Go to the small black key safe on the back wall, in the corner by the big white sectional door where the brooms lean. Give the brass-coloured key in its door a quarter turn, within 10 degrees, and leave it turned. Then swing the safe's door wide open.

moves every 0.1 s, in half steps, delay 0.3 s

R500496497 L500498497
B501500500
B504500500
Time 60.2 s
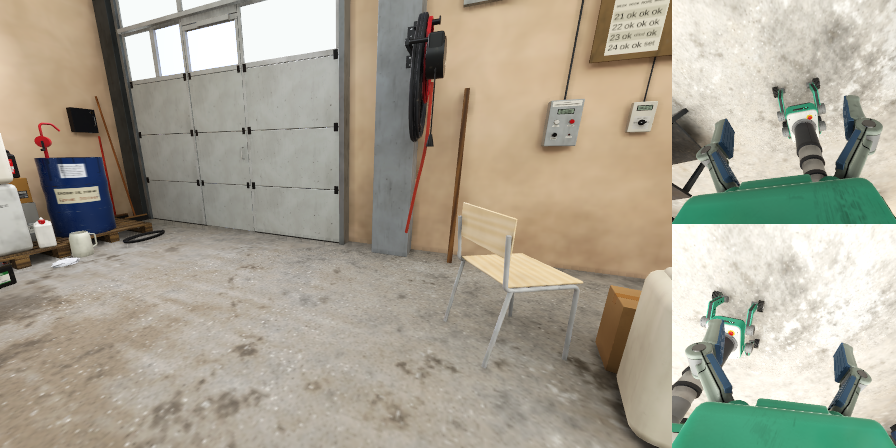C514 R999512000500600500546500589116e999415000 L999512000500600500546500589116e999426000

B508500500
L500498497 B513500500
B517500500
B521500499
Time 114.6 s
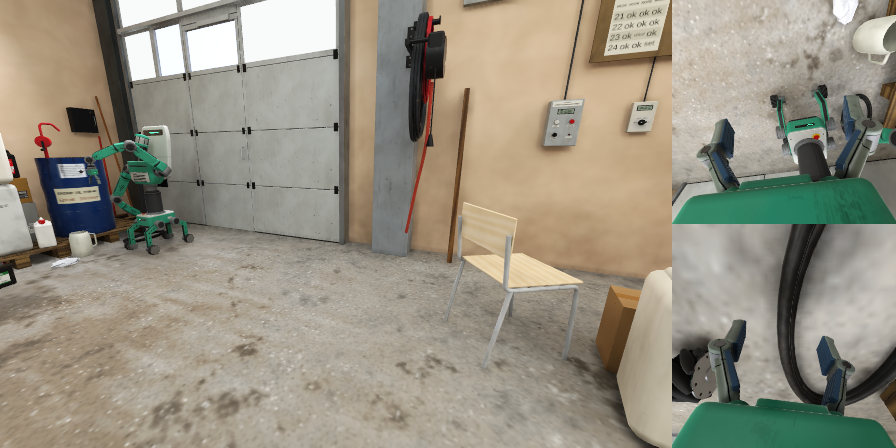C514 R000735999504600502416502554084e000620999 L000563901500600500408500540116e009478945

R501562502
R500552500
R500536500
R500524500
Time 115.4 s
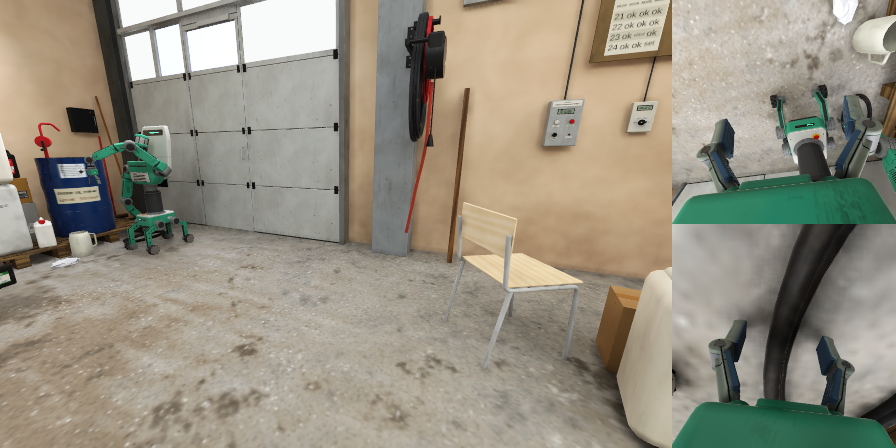C514 R000754999500600499409500540084e000628999 L000563901500600500408500540116e009478945

R500496500500498500460
R500498500500500500460
R502498499500500500460
R500498500500500500460
R500496500500500500460
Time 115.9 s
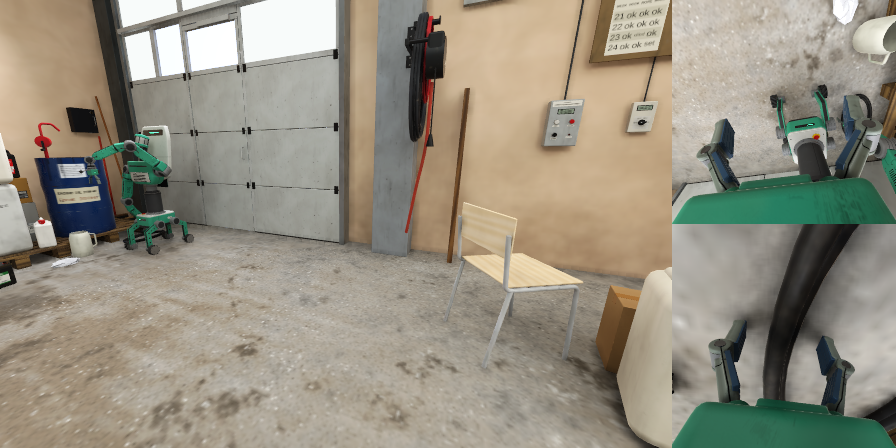C514 R000755999500600500408500540082e000628999 L000563901500600500408500540116e009478945

R505496496500500500468
hold
hold
hold
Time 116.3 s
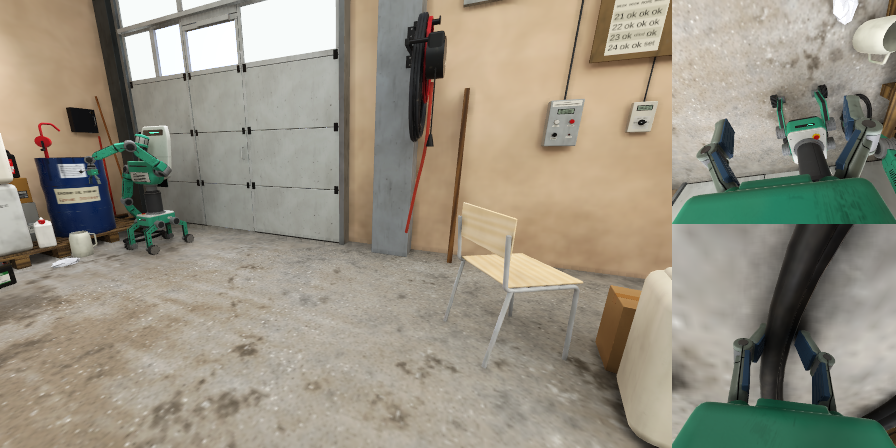C514 R000755999500600500409500541031e000628999 L000563901500600500408500540116e009478945

R496490467
R486486436
R475486411
R472490417
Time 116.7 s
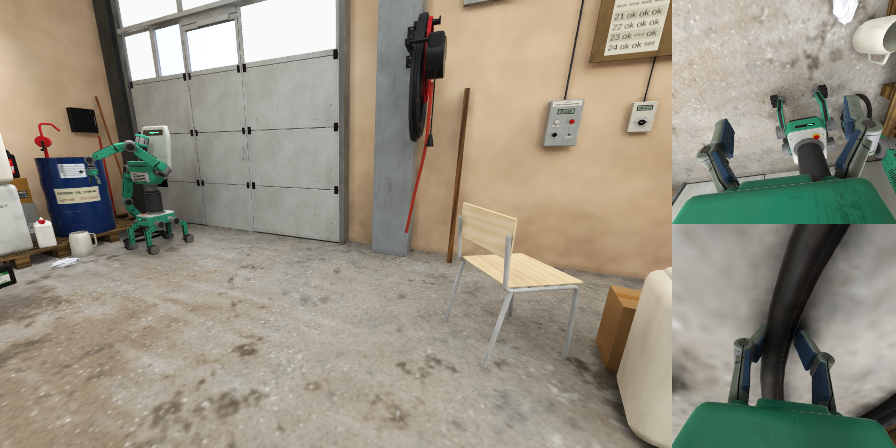C514 R000755999499600501409499541031e000628999 L000563901500600500408500540116e009478945

R472492417
R472494414
R472494414
R471496415
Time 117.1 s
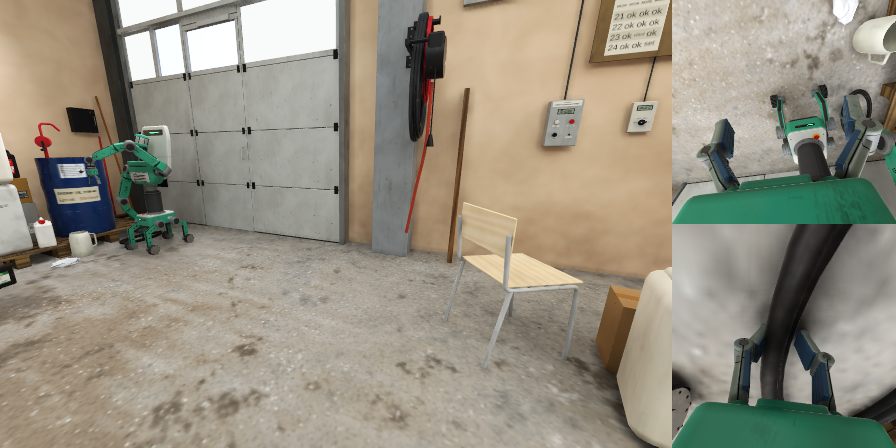C514 R000753999500600502410500543030e000626999 L000563901500600500408500540116e009478945

R472494417
R471494415
R471494415
R471494415
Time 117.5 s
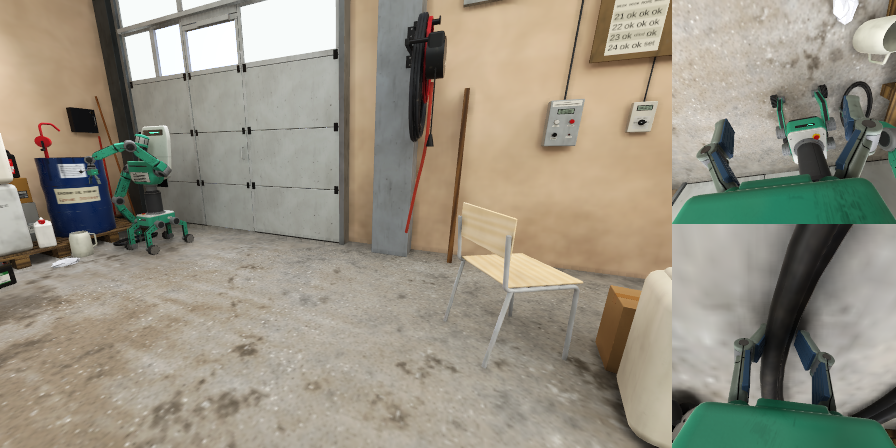C514 R000753999500600502410499544030e000622999 L000563901500600500408500540116e009478945

R472494414
R471494412
R472496414
R472496414
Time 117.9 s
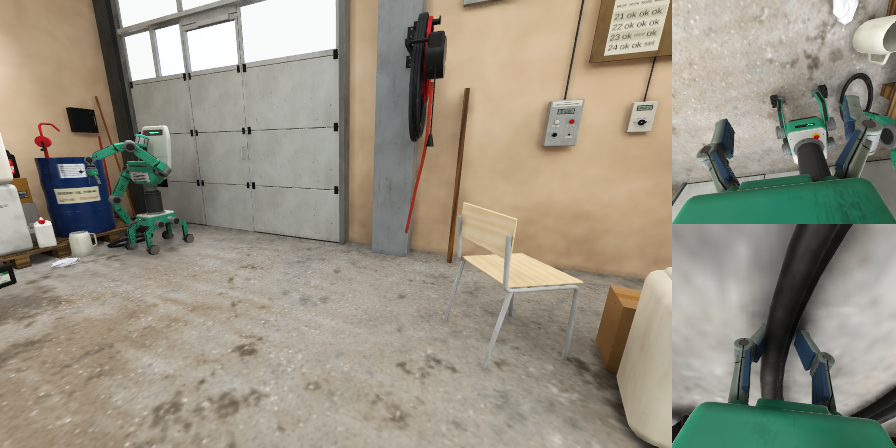C514 R000753999500600502410499544030e000618999 L000563901500600500408500540116e009478945

R472500414
R473502418
R484500443
hold
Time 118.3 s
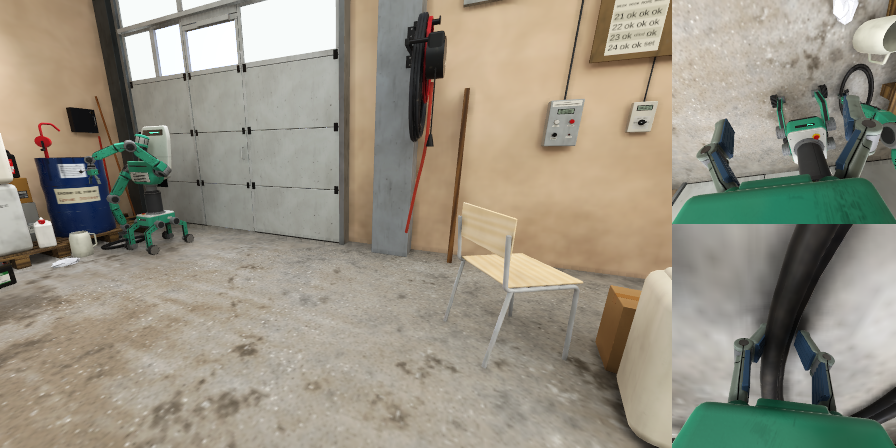C514 R000754999500600503410499544030e000616999 L000563901500600500408500540116e009478945

hold
hold
R500494497496490495539
hold
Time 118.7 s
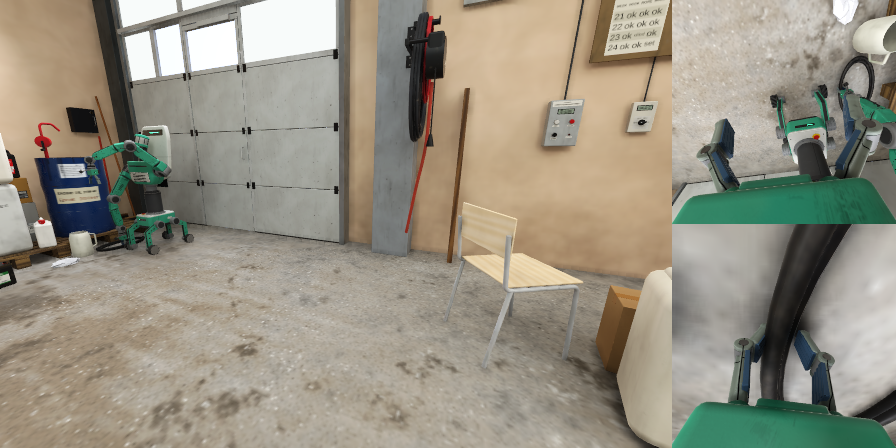C514 R000755999498600502410498544030e000616999 L000563901500600500408500540116e009478945

hold
hold
hold
R503496503499496498500
R501492502
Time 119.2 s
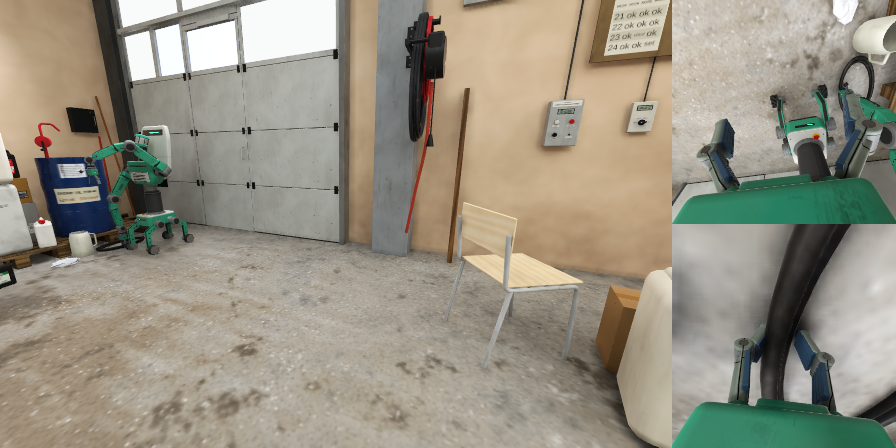C514 R000755999498600501410498543032e000616999 L000563901500600500408500540116e009478945

R502468499
R500440500499502498500
R500422503502514496500
R502422512505528493506
